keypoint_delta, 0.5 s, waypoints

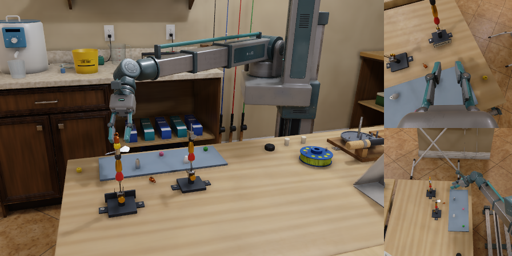R -209 371 906, 0 67 -74, -100 1 0, 31. Base. Camera 496, 0 35 94, 100 -1 0

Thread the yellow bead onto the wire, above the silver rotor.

R373568511495501500504501500
